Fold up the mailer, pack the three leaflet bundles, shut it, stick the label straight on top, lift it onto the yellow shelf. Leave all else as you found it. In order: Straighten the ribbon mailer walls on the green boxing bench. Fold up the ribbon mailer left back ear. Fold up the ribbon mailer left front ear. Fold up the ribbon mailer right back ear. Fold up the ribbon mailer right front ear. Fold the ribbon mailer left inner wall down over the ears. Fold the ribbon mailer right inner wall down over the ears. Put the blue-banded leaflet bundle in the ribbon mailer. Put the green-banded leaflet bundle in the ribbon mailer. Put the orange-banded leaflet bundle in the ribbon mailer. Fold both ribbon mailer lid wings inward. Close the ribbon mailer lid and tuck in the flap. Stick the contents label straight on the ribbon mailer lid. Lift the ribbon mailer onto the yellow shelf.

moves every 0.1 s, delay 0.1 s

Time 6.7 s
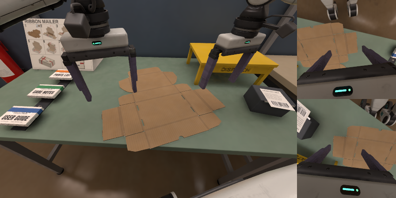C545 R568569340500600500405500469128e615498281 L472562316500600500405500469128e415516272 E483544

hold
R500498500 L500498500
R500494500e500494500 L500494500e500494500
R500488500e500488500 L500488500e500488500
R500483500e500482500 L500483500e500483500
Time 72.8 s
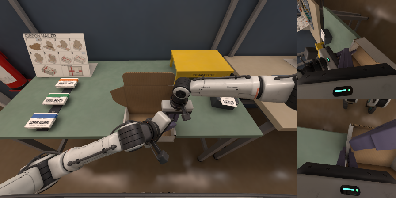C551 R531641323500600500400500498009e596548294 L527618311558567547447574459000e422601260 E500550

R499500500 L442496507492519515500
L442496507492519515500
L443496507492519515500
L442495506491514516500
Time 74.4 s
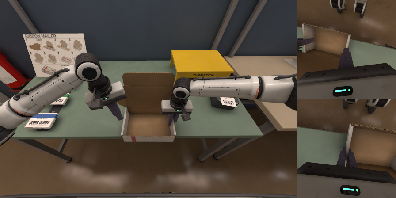C551 R531641323500600500400500498009e596548294 L469613315514599500408513463000e398569278 E500550

B531499479
R501501502 L501502502 B545499470
B553499464
R501501501 L501501501 B554498463
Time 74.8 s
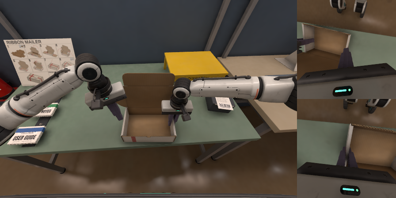C551 R531641323500600500400500498009e595548292 L469614315514599500408513463000e397569273 E500550

L500500500500501500500 B549498466
B539499473
B525500483
R499500499 B509500493
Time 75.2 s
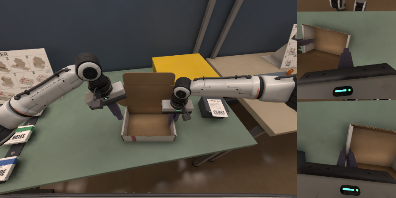C551 R531641323500600500400500498009e595547293 L469614315514599500408513464000e398569275 E500550

L499499498
hold
hold
hold
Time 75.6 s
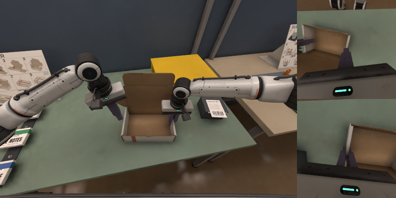C551 R531641323500600500400500498009e596548294 L469614315514599500408513464000e398569278 E500550

R500500500
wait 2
R500500500500500500525 L474503499500494503540
L447505498499487507540
L437506496499485508540
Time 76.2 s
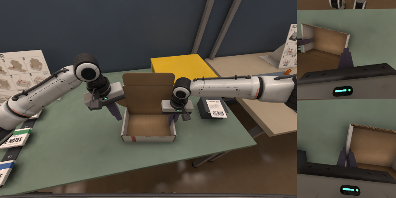C551 R531641323500600500400500498009e596548294 L465614315512599501409511461000e395569276 E500550

R500496500 L438505493499485508540
R500479500 L440504488499484506540
R500459500500501500500 L442503483499482503540
R499450498500501502500 L443502477499481501540
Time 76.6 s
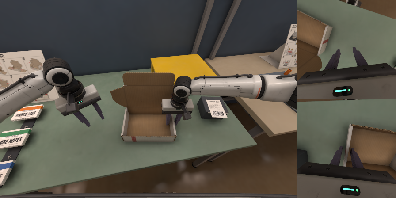C551 R531637323500600500400500498034e596546294 L438616311501600501420502440063e381564262 E500550

R499452496500501505466e515478493 L444501473499481501528
R495465496500504510500e521486488 L445501471500481501500
R494477496499508515511 L445501470500481500500
R509484497496515519500 L445501470499481500500
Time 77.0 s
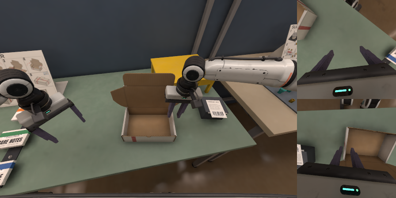C551 R530618322491600501400491502034e604538291 L413618300500600501440501420110e368551239 E500550

R528484498492521521500 L444500471499481500500
R536484500489524521500 L445500471500481501500e502449460
R534483501488524521500 L444500471500480501500
R527482503488523521500 L444500471500480500500
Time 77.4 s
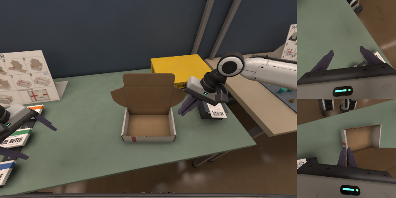C551 R539610321462593498412465532017e622540275 L389618286500600500466500406110e365527219 E500550

R520481506486521521500 L444501470499481500500
R512480510482517521500 L444501471499481500500
R504479513479513521500 L445501472499481500500
R496478515478511522500e491507515 L448504473500481501500
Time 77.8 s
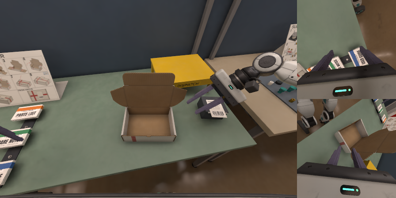C551 R548602324434575495441453565045e630543263 L365618273501600500495500400110e369513208 E500550

R492476517478511522500 L454509476500483501500
R491475518478511522500 L471521484500490500500
R491476518478512522500e489522511 L487530493
R491476518478512522500e489529507 L496522498499500501500
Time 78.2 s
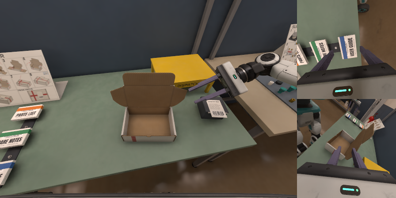C551 R546591331412547487468464588045e626547269 L346622263501600501518500402110e370512206 E500550

R491476517478512523500e490532501
R491476517478512523500e490532498 L501500500
R492478517479511521500e491530495
R495486511487507513500e495519495
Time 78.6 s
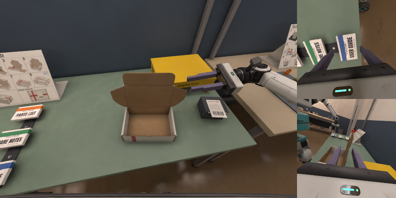C551 R542581339401511494493491599045e621560270 L345628262500600500519500402110e369514208 E500550

hold
hold
hold
hold
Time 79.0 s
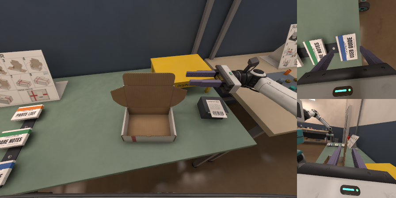C551 R541577341400500499499502600045e620565269 L345628262500600500518500402110e369514208 E500550

hold
R500500499
hold
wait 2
L499509499500500500496
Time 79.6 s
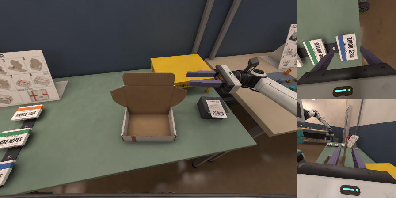C551 R541577341400500499499502600045e620565268 L345628262500600500518500402110e369514208 E500550

L498517499
R499501500 L498521499
L499519498
L500511499500500500460
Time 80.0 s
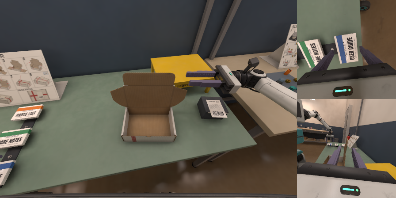C551 R541577341400500499499502600045e620565268 L345635262500600500518500402106e368517210 E500550

L500503500500500500460
L500500500501500500460
L500497500500500500490
L500483500500500500490
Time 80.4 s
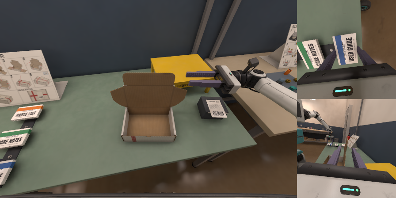C551 R541577341400500499499502600045e620565268 L345637262500600500518500402084e367519211 E500550

L501468501500500500490
L509459505500503500500
L521462511500507500500
L536476519500513500500e503495495
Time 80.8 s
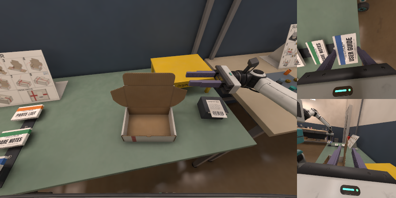C551 R541577341400500499499502600045e620565268 L347623263500600500515500401084e369513207 E500550

L549491526500517500500
L556498530500519499500
L557499530500519499500
L557498530500519499500
